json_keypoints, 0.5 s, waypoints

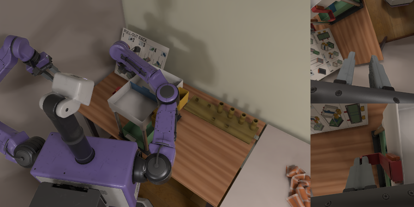R 615 -16 268, 23 -13 -97, -47 -88 0, 3. L 402 265 435, 21 -30 -93, -44 82 -37, 30. Base. Camera -292 -342 1186, 62 15 -77, 17 -98 -5
{"right": {"points": [587.8, -1.2, 383.6, 620.4, -6.3, 267.7, 609.7, -26.4, 267.8]}, "left": {"points": [376.9, 301.1, 546.8, 391.3, 285.2, 426.1, 413.2, 244.0, 444.6]}, "base": [0.0, 0.0, 0.000]}

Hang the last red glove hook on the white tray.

{"right": {"points": [587.2, -1.1, 383.0, 626.2, 5.7, 267.1, 602.9, -38.1, 267.3]}, "left": {"points": [376.8, 300.3, 547.1, 391.3, 285.4, 426.3, 413.0, 243.9, 444.4]}, "base": [0.0, 0.0, 0.001]}
